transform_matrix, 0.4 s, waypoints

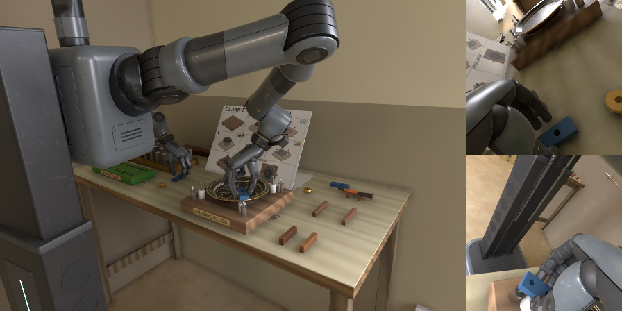R 306 -271 112, -2 -1 -100, -60 80 0, 19, tips 17 30 123, 25 66 124, 6 65 124, -13 42 57. L 531 153 27, 0 0 -100, -3 100 0, 34, tips 17 -21 123, 26 -72 125, 6 -72 124, -13 -40 67. Base. Camera -411 -659 469, 83 48 -29, 49 -87 -4
right matrix: -0.798 -0.603 -0.016 0.306 -0.603 0.798 -0.011 -0.271 0.020 0.001 -1.000 0.112; gripper: 0.019; thumb: 0.017 0.030 0.123; index: 0.025 0.066 0.124; middle: 0.006 0.065 0.124; ring: -0.013 0.042 0.057
left matrix: -0.999 -0.034 -0.005 0.531 -0.034 0.999 0.002 0.153 0.005 0.002 -1.000 0.027; gripper: 0.034; thumb: 0.017 -0.021 0.123; index: 0.026 -0.072 0.125; middle: 0.006 -0.072 0.124; ring: -0.013 -0.040 0.067
base: 0.000 0.000 0.000

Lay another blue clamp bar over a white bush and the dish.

right matrix: -0.799 -0.601 -0.014 0.306 -0.601 0.799 -0.011 -0.271 0.018 0.000 -1.000 0.105; gripper: 0.004; thumb: 0.018 0.043 0.120; index: 0.024 0.059 0.122; middle: 0.006 0.059 0.122; ring: -0.013 0.041 0.057
left matrix: -0.999 -0.033 -0.003 0.531 -0.033 0.999 0.002 0.154 0.003 0.002 -1.000 0.017; index: 0.026 -0.072 0.124; ring: -0.013 -0.040 0.066
